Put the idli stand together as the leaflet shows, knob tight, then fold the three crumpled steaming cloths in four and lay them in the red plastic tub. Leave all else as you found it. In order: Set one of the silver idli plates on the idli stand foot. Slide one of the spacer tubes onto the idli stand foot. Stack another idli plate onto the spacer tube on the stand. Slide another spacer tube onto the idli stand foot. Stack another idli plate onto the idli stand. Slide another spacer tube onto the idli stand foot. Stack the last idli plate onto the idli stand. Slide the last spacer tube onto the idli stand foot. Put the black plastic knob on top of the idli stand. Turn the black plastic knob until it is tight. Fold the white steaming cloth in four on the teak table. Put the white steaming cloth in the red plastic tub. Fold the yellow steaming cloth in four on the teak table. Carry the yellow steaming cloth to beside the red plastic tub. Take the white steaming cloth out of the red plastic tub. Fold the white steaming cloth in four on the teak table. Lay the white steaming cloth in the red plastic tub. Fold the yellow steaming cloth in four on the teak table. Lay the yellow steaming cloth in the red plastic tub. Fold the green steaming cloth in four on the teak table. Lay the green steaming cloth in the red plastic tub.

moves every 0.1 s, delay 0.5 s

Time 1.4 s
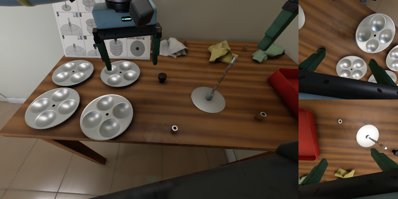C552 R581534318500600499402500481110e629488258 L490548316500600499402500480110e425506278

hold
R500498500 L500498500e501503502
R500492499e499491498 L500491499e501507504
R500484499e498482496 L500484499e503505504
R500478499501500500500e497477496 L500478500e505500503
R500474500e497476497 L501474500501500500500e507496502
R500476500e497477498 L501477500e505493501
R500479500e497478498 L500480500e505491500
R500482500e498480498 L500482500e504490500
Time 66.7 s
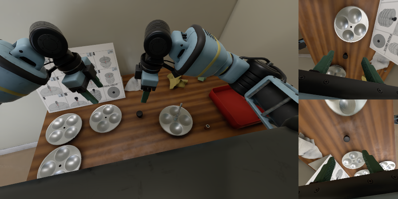C552 R491590325480598499504500400069e574560317 L448589322521598501496500600071e385560268

R480516500 L477518500500498500500
R486512500 L484513500
R492506500500499501500 L492507500
hold
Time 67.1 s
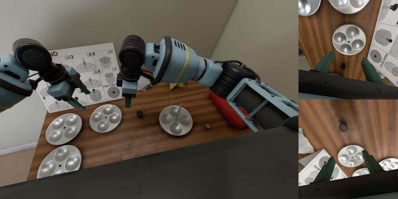C552 R475599324480598498506500400069e560563316 L432599321521598501494500600071e377563258

hold
hold
hold
Re502488504
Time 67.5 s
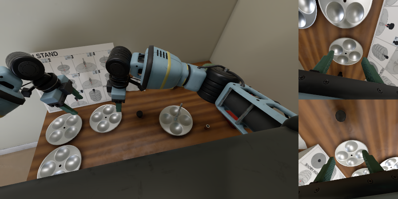C552 R467606324480598498507500400069e554565315 L423606321521598501492500600071e375565253

Re504476507
Re503473507
Re502474506
Re501473505
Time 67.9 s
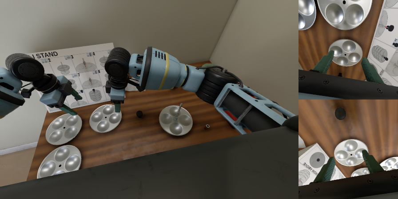C552 R466606324479598498508500400069e554565315 L423606321521598501492500600071e375565253

Re500474504
hold
hold
hold
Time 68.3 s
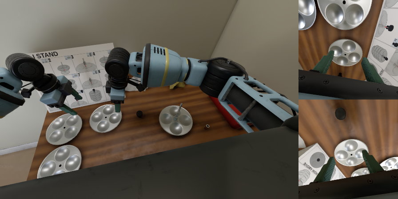C552 R466606324479598498508500400069e555554318 L423606321521598501492500600071e375565253

hold
R500505500 L499506500
R500512500e499503499 L499512500
R500518500e499506499 L500518500
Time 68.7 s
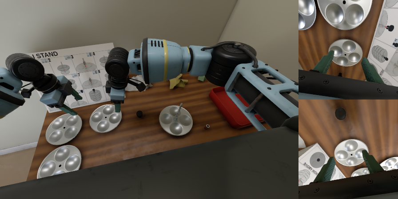C552 R466606324479598498508500400069e555547319 L423606321521598501492500600071e375565253

R500520500e499509499 L500521500
R500524500 L500524500
R499524500 L499524500
R500524500500501500500 L500525500
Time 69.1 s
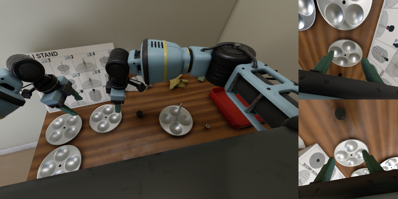C552 R467608324479598498508500400069e555548319 L423608321521598501492500600071e375566253

R500524500 L500525500500500501500
R500524500 L500524500
R500524500 L500524500
R499522500 L500522500e502505498
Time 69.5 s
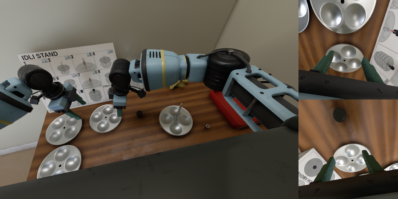C552 R466618324479598498508500400069e554553318 L423618321521598501492500600071e376569252

R499519499 L501519500501500500500
R499515500 L501514500
R499511500 L501511500
R499505500
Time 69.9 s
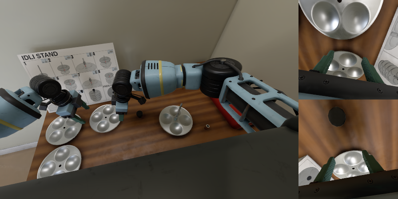C552 R466629324479598498507500400069e553559316 L423629321520598501492500600071e377574251

L500502500
hold
hold
L501500500
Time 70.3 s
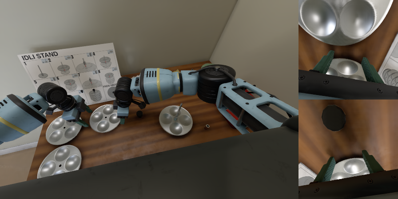C552 R466636324479598498507500400069e552563315 L423636321520598502492500600071e378576251

R499500500 L502500500
R497500500 L503500500
R496500500 L504500500
R496500500500499500500 L504500500
R496500500 L504500500
R495499500 L506500499
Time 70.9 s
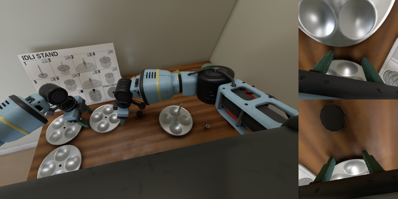C552 R466636324479598498507500400069e552564315 L423637321520598502492500600071e379576251

R494499500 L507500499499501499500
L508500499
R493499499
L509500500
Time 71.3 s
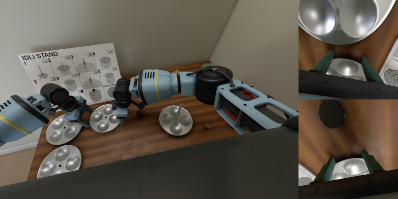C552 R464636324480598498508500400069e550564315 L424637321520598502492499600071e379576251

hold
hold
R493494499e497494501 L509495499
R492488499e498491502 L509489499
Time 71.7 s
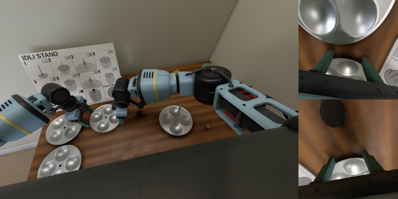C552 R464636324481598498509499400070e550564315 L424637321519598502492500600071e379576252

R491482500 L509483500
R492479499 L510481499
R493476499 L511478499
R494476498 L512478499
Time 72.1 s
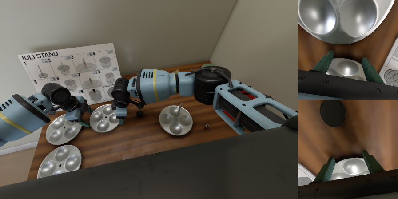C552 R464636324481598498509499400070e549563315 L424637321518598502492500600071e379576252

R496476497 L514478498
R498475497 L516477497
R500475496 L519477496
R502476495 L520478496
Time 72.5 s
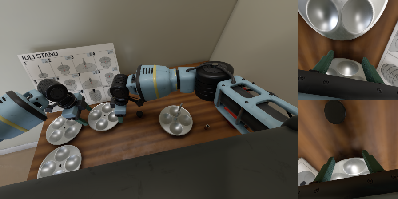C552 R464629324482598498509499400070e550558316 L424629321518598502492500600071e378573252

R503477495 L522479496
R504477495e512486503 L523479496
R505478495 L524480495
R505480494 L524482495
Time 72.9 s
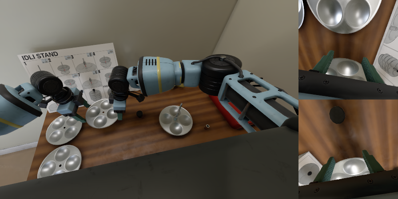C552 R467620323482598498509500400070e554554318 L426620320518598502492500600071e377570254

R505481495 L524483496
R505482496 L524484497
R506483496 L524485497
R506484496 L525485497e506496511
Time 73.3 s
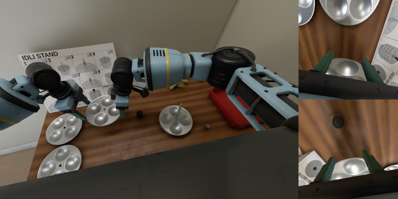C552 R472611322482598498509500400070e560548319 L432611319517598501492500600071e378568256

R508484497 L526485498e507496512
R509484497 L528486498e509498513
R510484498 L529486499e511498513
R511485498 L530486499
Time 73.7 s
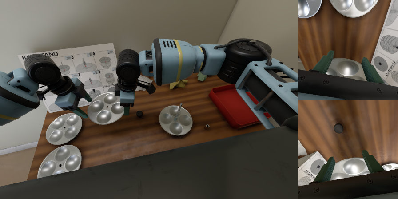C552 R478604320482598498509500400070e566545320 L437604317517598501492500600071e380566260

R512485499 L531487499
R513487499 L532488500
R513487499 L532488500
R512489498e519494496 L531490500
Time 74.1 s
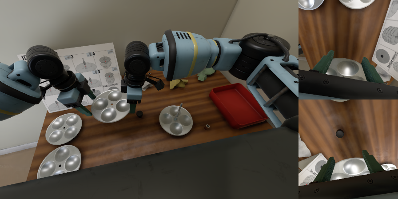C552 R485597319482598498509500400070e574541319 L445597316517598501492500600071e383563264

R504493498 L523494499
R495496499 L515497499
R491498499
L510499500
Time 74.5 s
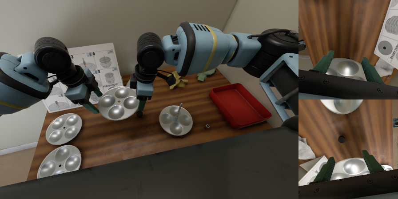C552 R494592319482598498509500400070e583539318 L454592316517599501492500600071e388562271

hold
R493498499 L512498500
R501495499 L520496500
R509492498 L528494500
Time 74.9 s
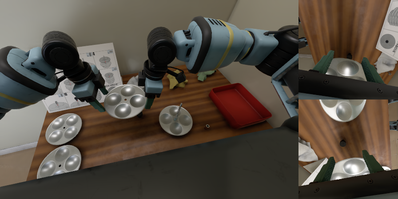C552 R499590319483598498509500400070e586537317 L458590316517599501492500600071e391562273

R513493498 L533494499
R514495499 L533494499
R513496499 L532496500
R513497498 L532498500
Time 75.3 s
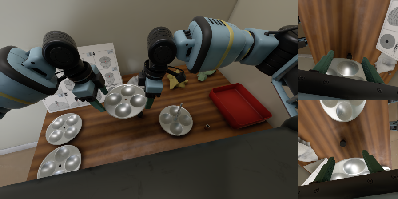C552 R500590319483598498509500400070e588537317 L459590316517598501492501600071e392561274

R514498498 L533499499
R514499498 L534499499
R515499498 L534499499
R516499498e521499488 L535499499
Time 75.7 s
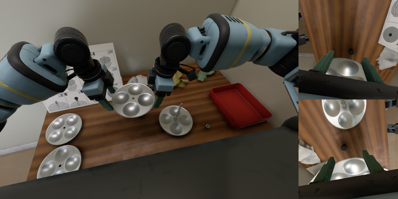C552 R509588320483598498508500400070e597537314 L468588316517599501492500600071e398561279

R516499497 L536499498
R516499497 L535499498
R516499498 L535499499
R516500498 L535499499
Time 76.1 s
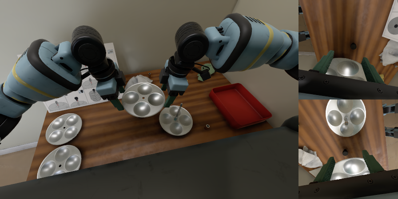C552 R519588319483598498508500400070e606538309 L478588316517599501492501600071e406561283

R516500498 L535499499
R515500498 L534500499
R514501498 L533500499
R513501498 L532499499
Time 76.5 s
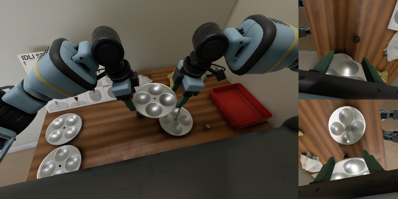C552 R530587319482598499508500400070e616537303 L489588316517599501492501600071e415561287

R511500498 L531499499
R510500498 L530500499
R508501499 L528501499e516498502
R507503499 L526501500
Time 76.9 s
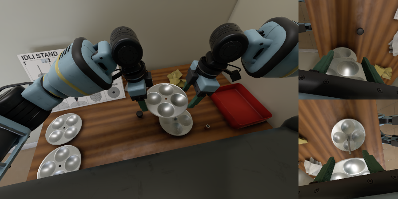C552 R540588319482598498508500400070e625538295 L500588316517599500493501600071e424560290

R504508499 L523505500
R501512499 L520511499
R498512499 L517511500
R496509499 L515508499
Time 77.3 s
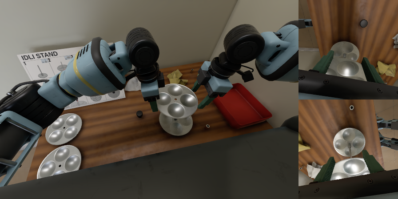C552 R549588319483598498508500400070e630539289 L508589316517599500493501600071e431559291

R493505498 L513504499
hold
hold
L510498499
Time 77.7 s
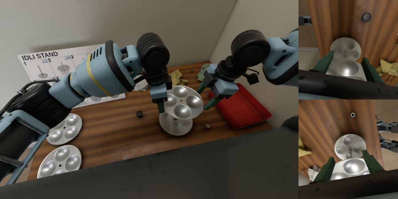C552 R554592319482598498508500400070e633541285 L513593316517599500493501600071e435561291

R491500499
L510499499
R490501499 L509499499
R490502499 L509500499
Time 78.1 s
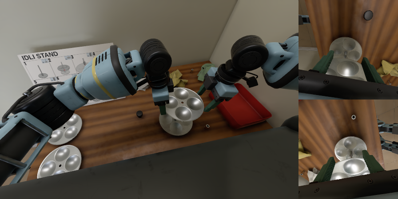C552 R555594319483598499508500400070e634541285 L514595316517599500493501600072e435561291

R490503498 L509501499
R491503498 L510501499
R491503499 L510501499
R491503499 L510501499
R491503498 L510502499
R491502498
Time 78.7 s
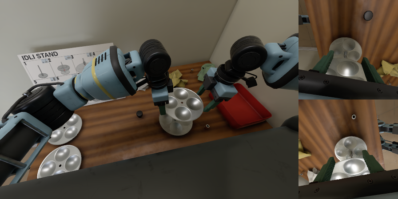C552 R555595320483598499508500400070e633541285 L514596316517599501493501600072e435562291

R491501499 L510500499
hold
hold
hold
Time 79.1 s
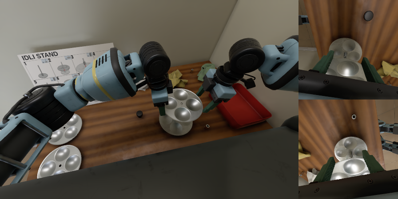C552 R554597320482598498508500400070e633542285 L514597316517599500493501600072e435563291

R491504498 L510502499
R491508498 L510507499
R491512499 L510511499
R491514499e499502502 L510513500
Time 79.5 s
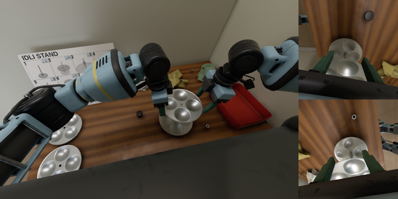C552 R555597320482598498508500400070e633542285 L514598316517599501493501600072e435563291

R491516499 L510515499
R491517498 L510516499
R491517499 L510515499
R491517499 L510516499
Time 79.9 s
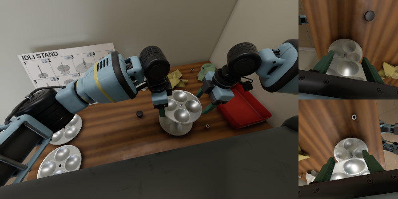C552 R555600320482598498508500400070e633543285 L514601316517598500493501600072e434565290

R491517499 L510516499
R491517498 L509516499
R491517498 L510515499
R491516499 L510515499
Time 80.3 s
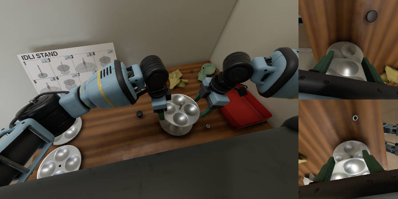C552 R555608319482598498508500400070e633544285 L514608316517598500493501600072e434568289

R491515499 L510514499
R491513498 L509512499
R491510498 L509508499
R491507499 L510505499
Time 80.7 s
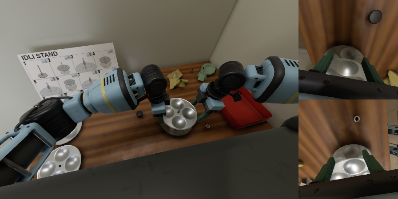C552 R555615319482598498508500400070e633547286 L514616316517598500493501600072e434572287

R492503499 L510502500
hold
hold
R493500499 L508498499
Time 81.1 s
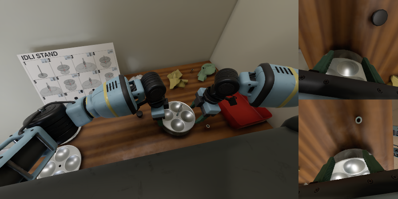C552 R554621319482598498508500400070e632549286 L514622316518598500493501600072e434575286

R494500499 L507498499
R496499499 L504498499
R499499499 L502498499
R502500500 L499499499
R504500500 L497499499
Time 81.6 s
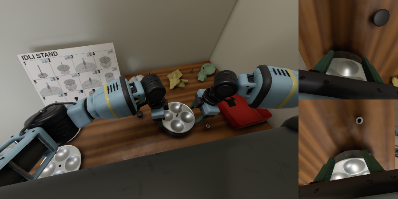C552 R555622319482598498508500400070e632549286 L514623316518598501493501600072e434576286

R505500500 L495500500
R505500500 L494500500
R504500501 L495500499
R503499501 L497500500
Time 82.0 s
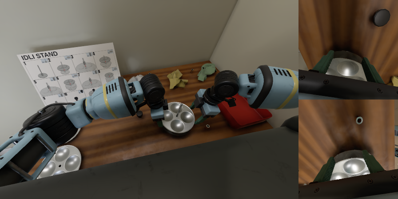C552 R555622319480598498508500400069e633549285 L514623316520598501493501600071e433576285

R502500500
hold
hold
hold
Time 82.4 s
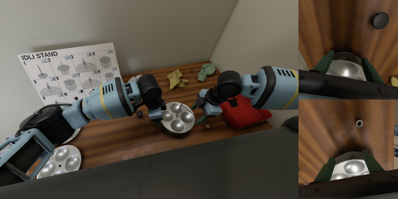C552 R557622319479598498508500400069e634549283 L512622316521598501493500600071e430576285

R505495499500498500497 L495494498
R509490499500496501500 L489488497e488492501
R512489498500495501493 L485483497
R514491496500493502489 L483480497500499500500
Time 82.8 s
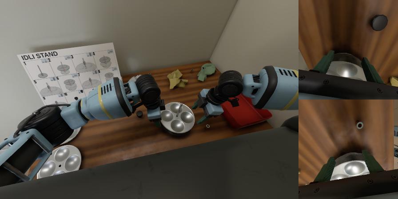C552 R557622319479598498508500400069e634549283 L512623316521598501493501600071e430576285

R514495493500490503500 L483478497500497500500
R513499491499487503495 L483478497500496500500
R512501490499485503500 L483479497500495500500
R512502490499485503495 L483479498500495500500
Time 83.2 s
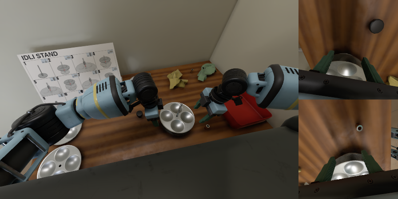C552 R561619319479598497513500401060e636547280 L508618315521598501493500600071e426574285

R511502490499486503500 L484478498500495500500
R509503490499486503500 L483478498500494500500
R507505491498487503500 L481479497500493500500
R506507492498489502496 L479480497499492500500
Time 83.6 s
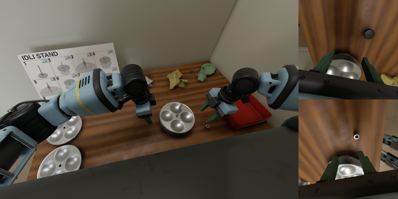C552 R567618315475596492532500405050e640546274 L500609313521598503487500599071e418571285

R504509494499490501500 L480480498499493500500
R503510495499492501500 L483483498500494500500
R502509497499494501500 L486487498500495501500
R501506498500495501500 L489491498500496501500
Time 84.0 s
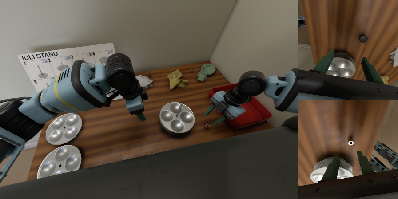C552 R571620311473595484551500414045e642545270 L492599312521598505478499597071e412567284

R501503499 L494495499500498500500
hold
hold
hold
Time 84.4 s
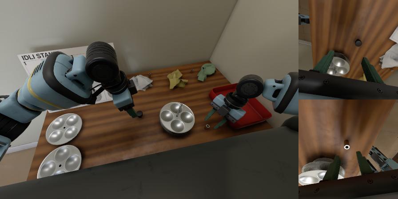C552 R572624309473594479561500421041e641546271 L484591311520598507468500595071e406564282

R500504500500500500497
R500508500500500500495
R500512501
R500514501499500500497
R500515501e496501508
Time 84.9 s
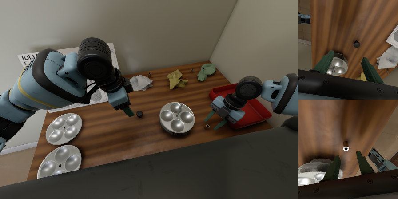C552 R573624309473594479563501423041e641546271 L483590311520598507466500594071e405563282

R500515501e496501507
R500511501
R500508500500500499500
L500501500
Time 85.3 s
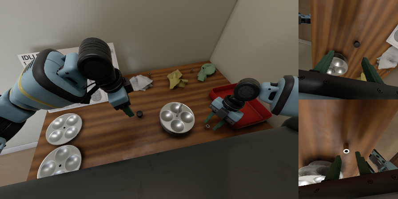C552 R573628309473594478563500423033e640548272 L483590311519598507466500594071e405563282

hold
hold
R500500500500500500467
hold
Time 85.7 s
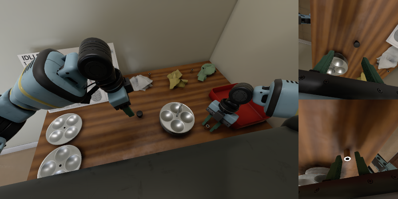C552 R573634309473594478563500423033e639549275 L483590311519598507467500594071e405563282

hold
hold
hold
hold
hold
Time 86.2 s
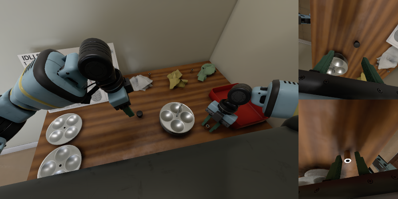C552 R573635309474594478563499423026e639549275 L483591311519598507466500594071e405563282

hold
R500491500
R500481500
R500473500
R500468500
R497465500
R494465501
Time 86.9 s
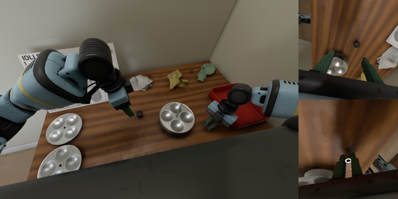C552 R572634309474594478564499423014e639549275 L483591311519598507466500594071e405563282

R489464503
R484463505
R480465505
R477467506
